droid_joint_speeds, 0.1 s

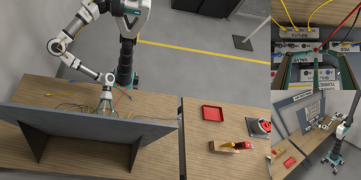R joints 71 36 -123 105 -24 -73 63, 670 -77 961, 95 7 -30, 9 87 48, 26, tips 0 -19 199, 17 9 199, -17 10 200. Torso joints 452. Base. Camera 911 23 1964, -45 7 -89, -10 99 13

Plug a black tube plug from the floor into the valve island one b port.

[0.37, 0.06, 0.11, 0.58, 1.05, -0.14, -0.39, 0.85, 0.000, 0.000, 0.000, 0.000, 0.000, 0.000, 0.000, 0.000, 0.000, 0.002, 0.000, 0.000, 0.00]
